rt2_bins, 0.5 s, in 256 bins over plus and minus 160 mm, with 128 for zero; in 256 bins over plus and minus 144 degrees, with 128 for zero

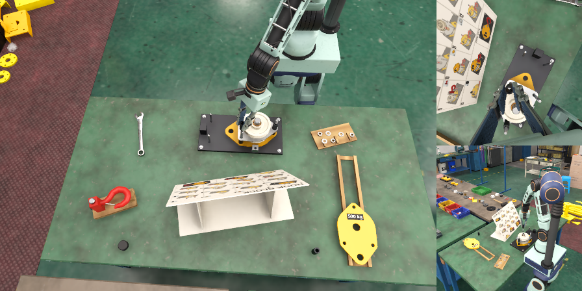R 374 -200 174, 14 -15 -98, -76 -65 0, 18. Base. Camera 919 -236 1096, -44 -5 -90, -6 100 -2

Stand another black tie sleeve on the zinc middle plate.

0 127 129 111 128 128 128 226 128 128 128
